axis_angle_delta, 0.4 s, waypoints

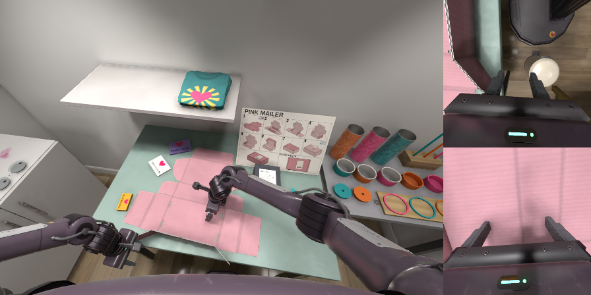R 441 55 16, 4 20 -98, 98 -21 0, 110. L 242 324 40, -4 -17 -98, -98 20 1, 50. Base. Camera 126 3 835, 62 1 -78, 2 -100 0

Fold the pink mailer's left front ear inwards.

right position: -0.3 -0.1 -1.5; rotation: 0.41 0.11 0.90 0.5; gripper: 11.0
left position: 0.1 0.0 -0.2; rotation: 0.58 -0.45 0.68 0.1
base: 0.0 0.0 0.0
